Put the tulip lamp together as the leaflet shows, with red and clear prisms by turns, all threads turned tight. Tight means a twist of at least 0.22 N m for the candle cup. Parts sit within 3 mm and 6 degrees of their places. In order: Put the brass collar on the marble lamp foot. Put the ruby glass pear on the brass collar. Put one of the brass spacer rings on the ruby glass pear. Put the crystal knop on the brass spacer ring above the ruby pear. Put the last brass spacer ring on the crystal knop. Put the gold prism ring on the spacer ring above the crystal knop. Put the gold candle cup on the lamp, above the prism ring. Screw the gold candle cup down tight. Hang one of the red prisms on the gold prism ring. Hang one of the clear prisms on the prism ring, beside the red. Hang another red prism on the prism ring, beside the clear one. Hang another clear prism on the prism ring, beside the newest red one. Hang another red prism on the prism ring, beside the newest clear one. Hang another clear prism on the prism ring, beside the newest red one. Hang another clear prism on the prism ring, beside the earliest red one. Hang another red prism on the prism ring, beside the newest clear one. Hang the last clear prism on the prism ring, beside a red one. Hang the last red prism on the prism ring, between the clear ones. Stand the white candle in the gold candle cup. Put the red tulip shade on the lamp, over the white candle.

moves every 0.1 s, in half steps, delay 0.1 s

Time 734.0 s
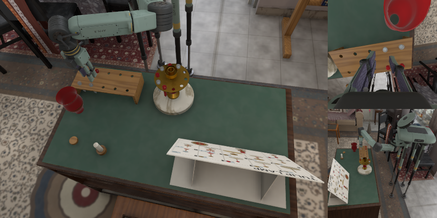C561 R399691398500600500408500540036e482648427

R494524497
R500514500498502500500
hold
hold
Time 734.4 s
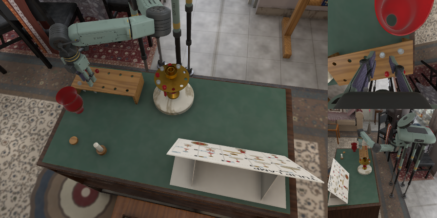C561 R398696398500600500410500543036e482650427

hold
hold
hold
R500512500
R498524500502500500500
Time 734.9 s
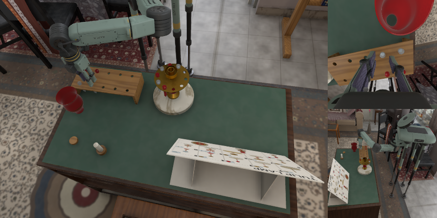C561 R398697398500600499410500543036e482650427

R498530500
R500528500
R502522500
R500514500
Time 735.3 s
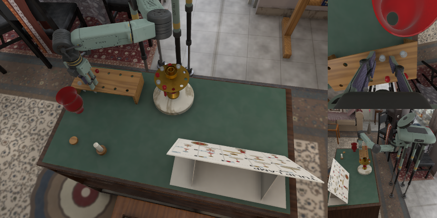C561 R398703398500600500410500543036e483653426

hold
hold
R500500500500500500478
hold
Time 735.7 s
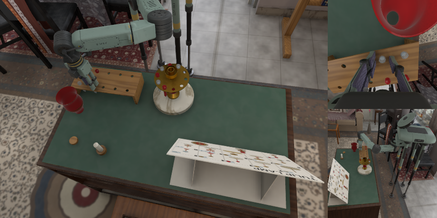C561 R397703398500600500410500543034e483654426

hold
hold
hold
hold
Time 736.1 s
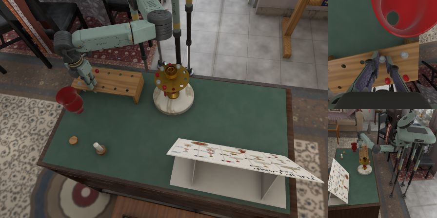C561 R397703398500600500410500543016e483654426

hold
hold
R500480500
R500458500
R500432502
